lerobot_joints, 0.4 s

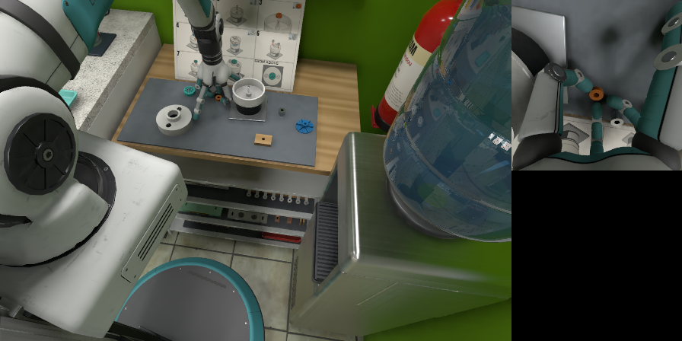R joints -11 73 73 -3 35 -47, 660 109 12, 0 -3 -100, 48 87 -3, 32, tips 0 -24 132, 112 -37 129, 14 20 132, -14 19 133, -113 -37 129. Torso joints 822. Base. Camera 2 -266 704, 52 19 -83, 36 -93 2
{"j1.pos": -11.0, "j2.pos": 72.7, "j3.pos": 73.0, "j4.pos": -3.3, "j5.pos": 34.5, "j6.pos": -47.2, "grip.pos": 20, "thumb_x.pos": 0.0, "thumb_y.pos": -23.6, "thumb_z.pos": 132.1, "index_x.pos": 112.3, "index_y.pos": -36.5, "index_z.pos": 129.2, "middle_x.pos": 13.9, "middle_y.pos": 19.6, "middle_z.pos": 132.4, "ring_x.pos": -13.9, "ring_y.pos": 19.4, "ring_z.pos": 132.5, "little_x.pos": -112.8, "little_y.pos": -36.5, "little_z.pos": 129.3, "t1.pos": 822.4, "forward.pos": 0.0, "left.pos": 0.0, "turn_left.pos": 0.0}

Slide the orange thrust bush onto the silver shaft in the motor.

{"j1.pos": -11.0, "j2.pos": 73.2, "j3.pos": 72.7, "j4.pos": -3.4, "j5.pos": 34.2, "j6.pos": -47.2, "grip.pos": 20, "thumb_x.pos": 0.0, "thumb_y.pos": -23.7, "thumb_z.pos": 132.1, "index_x.pos": 112.8, "index_y.pos": -37.0, "index_z.pos": 129.5, "middle_x.pos": 13.9, "middle_y.pos": 19.8, "middle_z.pos": 132.3, "ring_x.pos": -13.8, "ring_y.pos": 19.2, "ring_z.pos": 131.9, "little_x.pos": -112.8, "little_y.pos": -36.5, "little_z.pos": 129.5, "t1.pos": 822.5, "forward.pos": 0.0, "left.pos": 0.0, "turn_left.pos": 0.0}
